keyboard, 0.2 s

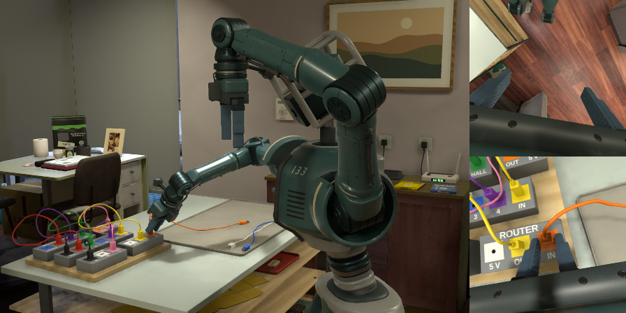R -282 558 1833, -51 80 32, 53 0 84, 24. L -8 162 1155, 0 100 0, 21 0 -98, 110. Base. Camera 633, 0 17 99, 100 1 0

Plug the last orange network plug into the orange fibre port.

R> d4 r19 s1 q1 l1
